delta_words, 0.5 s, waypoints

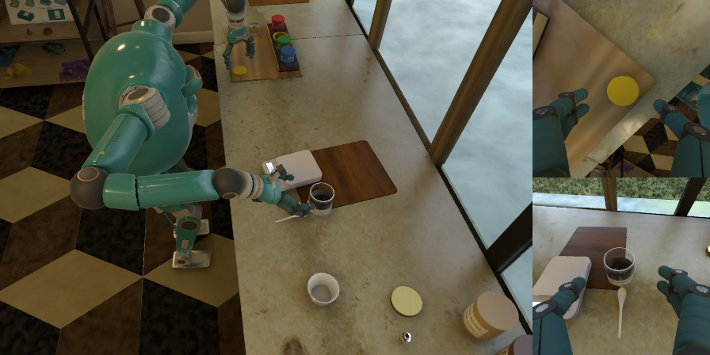R 99 858 638, 77 56 30, 38 -2 -93, 101, tips 0 -60 146, 12 59 147, -12 59 147. L -96 916 1336, 2 100 1, -73 3 -68, 91, tips 0 54 146, 12 -54 147, -12 -54 147. Base. Camera 983, 1 78 63, 100 -1 0

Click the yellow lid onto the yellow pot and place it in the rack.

R right 0 tipaway 1 open 1t500499500i500500500m500500500 L left 1 down 42 near 3 tipaway 0 close 34t500487500i500522500m500523500 B500501500
